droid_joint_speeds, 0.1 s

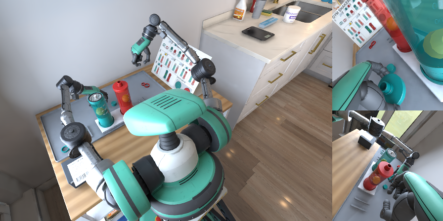R joints 133 38 -71 65 123 -102 -41, 572 -167 275, -1 -1 -100, 9 100 -1, 5, tips 17 32 106, 18 62 108, 7 43 74, -10 41 66, -22 39 59. L joints 118 14 -90 30 129 -89 -77, 697 97 56, 0 -1 -100, 9 100 -1, 71, tips 15 -4 125, 24 -90 126, 6 -91 125, -10 -42 56, -22 -41 51. Torso joints 85. Base. Camera -116 193 786, 53 -39 -75, -61 -79 -2

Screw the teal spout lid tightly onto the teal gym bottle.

[-0.12, 0.07, 0.00, 0.05, -0.05, 0.05, -0.09, 0.80, -0.005, -0.052, 0.005, -0.010, 0.053, -0.005, 0.000, 0.000, 0.000, 0.000, 0.000, 0.000, 0.000, 0.000, 0.000, 0.09, 0.21, 0.03, 0.34, -0.03, 0.10, 0.31, 0.41, 0.000, 0.000, 0.000, 0.000, 0.000, 0.000, 0.000, 0.000, 0.000, 0.000, 0.000, 0.000, 0.000, 0.000, 0.000, 0.000, 0.000, 0.000, 0.00]
